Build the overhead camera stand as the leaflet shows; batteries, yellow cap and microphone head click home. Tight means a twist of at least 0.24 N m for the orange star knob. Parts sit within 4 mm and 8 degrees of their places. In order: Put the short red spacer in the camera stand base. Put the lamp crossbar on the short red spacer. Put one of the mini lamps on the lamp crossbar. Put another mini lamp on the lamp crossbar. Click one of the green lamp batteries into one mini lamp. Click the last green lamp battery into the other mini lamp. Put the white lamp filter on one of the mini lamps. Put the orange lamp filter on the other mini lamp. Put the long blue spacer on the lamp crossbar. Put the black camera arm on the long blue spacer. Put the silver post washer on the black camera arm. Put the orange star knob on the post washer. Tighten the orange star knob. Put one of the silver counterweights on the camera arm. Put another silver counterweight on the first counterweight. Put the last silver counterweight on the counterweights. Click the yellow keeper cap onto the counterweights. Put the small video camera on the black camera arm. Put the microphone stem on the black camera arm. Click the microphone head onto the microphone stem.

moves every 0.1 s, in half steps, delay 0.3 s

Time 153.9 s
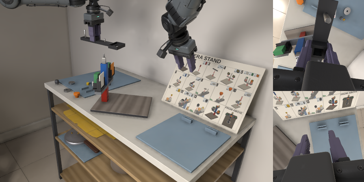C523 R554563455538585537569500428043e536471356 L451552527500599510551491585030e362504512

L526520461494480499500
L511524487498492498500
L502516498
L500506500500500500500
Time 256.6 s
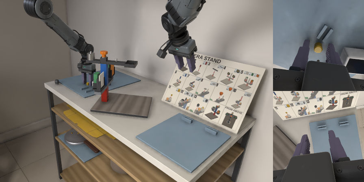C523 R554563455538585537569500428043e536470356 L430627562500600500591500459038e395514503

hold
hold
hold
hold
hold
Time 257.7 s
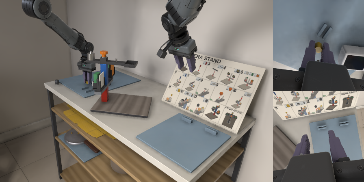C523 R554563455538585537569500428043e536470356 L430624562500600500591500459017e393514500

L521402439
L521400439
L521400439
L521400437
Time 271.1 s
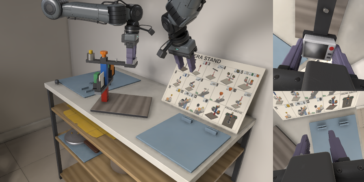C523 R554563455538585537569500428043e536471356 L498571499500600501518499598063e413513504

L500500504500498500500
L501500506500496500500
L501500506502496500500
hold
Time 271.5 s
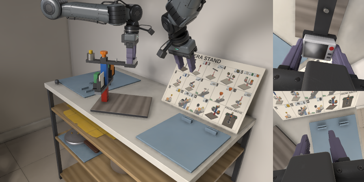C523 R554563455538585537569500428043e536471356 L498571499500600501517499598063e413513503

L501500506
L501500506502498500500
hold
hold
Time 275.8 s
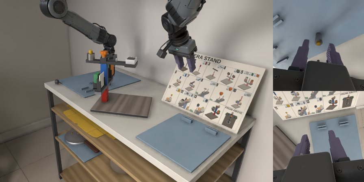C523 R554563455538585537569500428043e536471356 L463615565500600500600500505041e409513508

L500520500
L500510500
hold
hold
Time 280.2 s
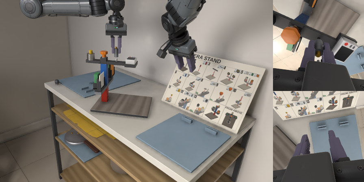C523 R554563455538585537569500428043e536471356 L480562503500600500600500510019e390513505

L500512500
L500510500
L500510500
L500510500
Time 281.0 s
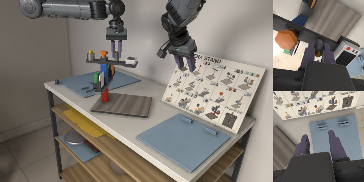C523 R554563455538585537569500428043e536471356 L480567503500600500599500510019e390513504

L502500502500500500513
hold
hold
L500500500
hold
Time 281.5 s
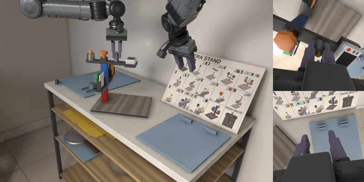C523 R554563455538585537569500428043e536471356 L480567503500600500599500510019e390514503

hold
L500494500
L500478500
L500460500
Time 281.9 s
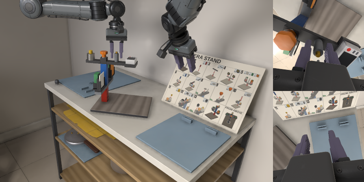C523 R554563455538585537569500428043e536471356 L480567503500600500599500510032e390514503

L498446502
L481450512502502502514
L446472534502502504500
L415494552502502504500
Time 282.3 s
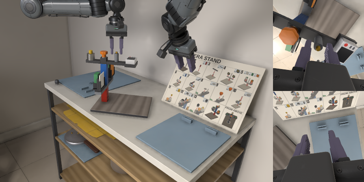C523 R554563455538585537569500428043e536471356 L480561503501600500599499510032e390513505

L398506560505504506500
L395516564505504506500
L397526566505504506500
L400538562505504506500
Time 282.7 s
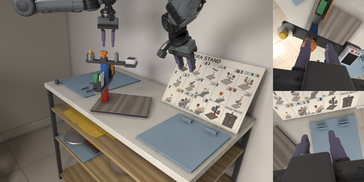C523 R554563455538585537569500428043e536470356 L470556509499600502600501509033e381512508

L404550561504504504500
L406560559504504504500
L410568557504504504500
L414572556504504504500
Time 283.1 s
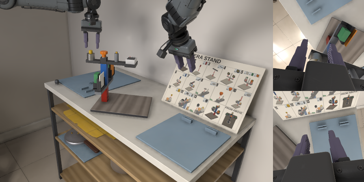C523 R554563455538585537569500428043e536470356 L444562525495600505600505505046e362505502

L414574554502504504500
L412574554502504504500e553504432
L413574552502504502500e552508460
L414574554502504500500e553516484
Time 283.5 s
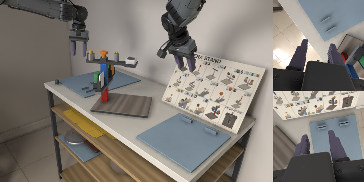C523 R554563455538585537569500428043e536471356 L424577538493599508600507502046e360501480

L415572552500504500500e553522504
L417572550496504498500e547526527
L421570547493504495500e538528548
L429562544493504491500
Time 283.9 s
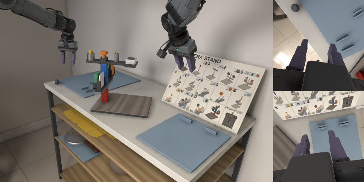C523 R554563455538585537569500428043e536471356 L405593550492599508600508499046e372503469

L440552535493502491500
L455540527493502493500
L470526520494502497500
L483514512496500498500
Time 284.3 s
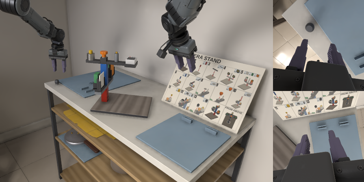C523 R554563455538585537569500428043e536471356 L389607559496600504600504495046e381509479

L494506503
hold
hold
hold
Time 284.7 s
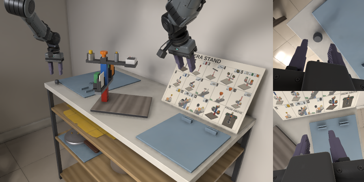C523 R554563455538585537569500428043e536471356 L382613564500600499600500495046e382511488

L498512500
L498526500
L500538500
L502546500
L500542498502500500500
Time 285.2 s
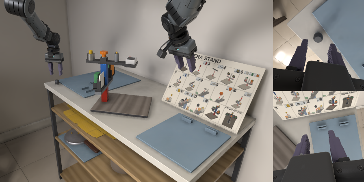C523 R554563455538585537569500428043e536471356 L382614563500600500600500495046e382511489

L498532500
L500524500
L500516502
L500508498
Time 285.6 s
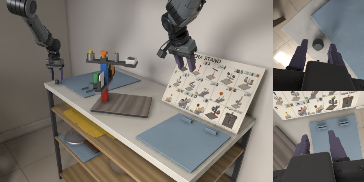C523 R554563455538585537569500428043e536471356 L382623563500600500600500495046e381512494

hold
L500500500
L500500502500500500460
L500500500500500500460
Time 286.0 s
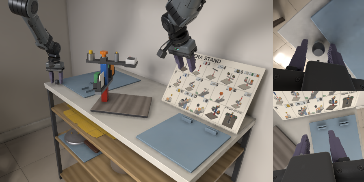C523 R554563455538585537569500428043e536471356 L382627563500600500600500495046e381512497

L500500500500500500460
hold
L500500500500500500460
hold
hold
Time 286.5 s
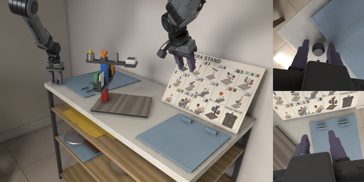C523 R554563455538585537569500428043e536471356 L382627563500600500600500495040e381512497

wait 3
L500484500
L504466500
L515448490
L532436480
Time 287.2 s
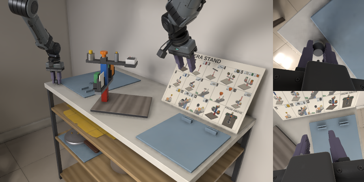C523 R554563455538585537569500428043e536471356 L382627563500600500600500495025e381512497

L556428463500502500500
L575422453500504500500
L583420448500504500500
L583422450500504500500
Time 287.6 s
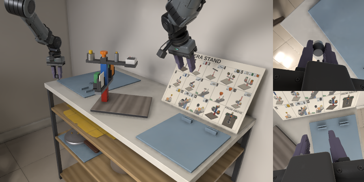C523 R554563455538585537569500428043e536471356 L385617561500600500600500495025e382511487

L583422450498504498500
L583420448498504498500e483478456
L583420448500504500500e462478470
L581420449500504500500
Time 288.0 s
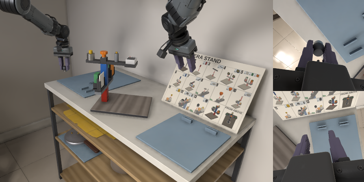C523 R554563455538585537569500428043e536471356 L402599551500600501600501492025e385507470

L585422450500504498500
L585422450500504500500
L583420448498504500500
L584422446498506500500
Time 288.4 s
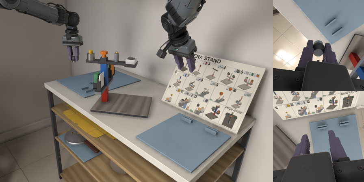C523 R554563455538585537569500428043e536471356 L420581540500600501599500489025e378502463

L590428445
L592436443500504498500e516526567
L598452439498504498500
L603468436498504500500
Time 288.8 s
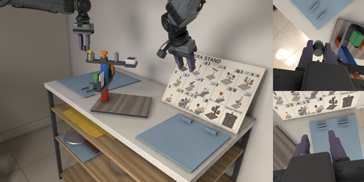C523 R554563455538585537569500428043e536471356 L439564528500600501599500486025e366502474

L604484438500504500500
L600494438500504500500
L586500446498504500500
L568504458
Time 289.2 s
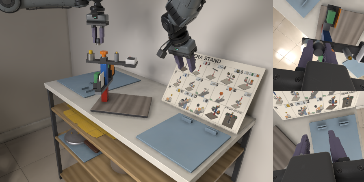C523 R554563455538585537569500428043e536471356 L457553517500600501599500483025e374509489

L539514475
L515522490
L502516498
L500506500
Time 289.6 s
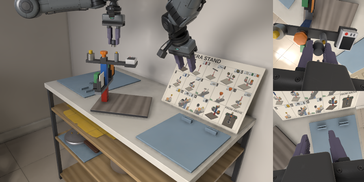C523 R555563455538585537569500428043e536471356 L477552505500600501598500481025e389513496

hold
hold
L500502500500502500500
L502506502
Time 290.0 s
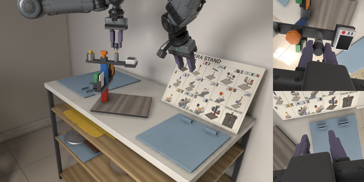C523 R554563455538585537569500428043e536471356 L480555503500600501598500481025e391514496

L502510502
L500512502
L500512500
L500512500
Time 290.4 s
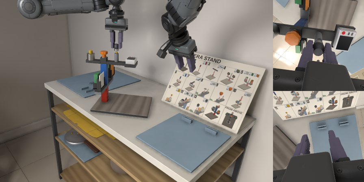C523 R554563455538585537569500428043e536471356 L480556503500600501598500480025e391514496

L500514500
L500516500
L500516500
L500514500
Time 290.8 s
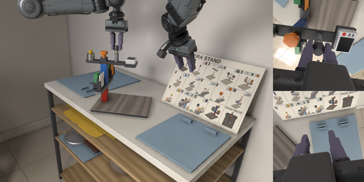C523 R554563455538585537569500428043e536471356 L480558503500600501598500480025e391514497

L500510500
hold
hold
L500504500
L500500500500500500513
L500498500
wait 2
